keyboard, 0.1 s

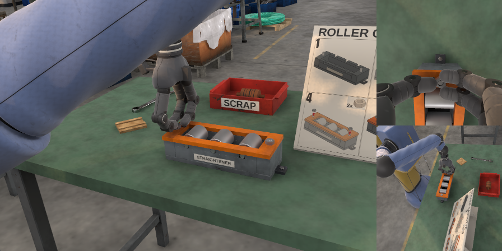R -60 384 828, 0 100 0, 51 0 86, 4, tips 0 -15 158, 15 10 159, -15 12 160. Base. Camera 1306, -4 42 91, 100 8 0

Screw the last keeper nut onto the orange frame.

> f1 q1 x4 thumb 0 -2 0 middle 0 2 2
